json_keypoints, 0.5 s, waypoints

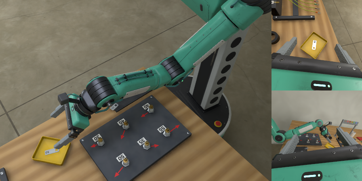R 610 -112 387, 2 100 -7, 92 1 39, 110. L 817 259 131, 76 -13 -64, -18 -98 -1, 110. Camera 788 758 856, -29 -56 -78, -89 46 0
{"right": {"points": [608.2, -232.1, 395.2, 550.7, -113.0, 361.4, 670.3, -111.8, 412.3]}, "left": {"points": [726.4, 275.7, 207.6, 805.5, 195.8, 130.4, 829.2, 323.2, 131.7]}}

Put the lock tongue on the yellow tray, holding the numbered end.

{"done": true}
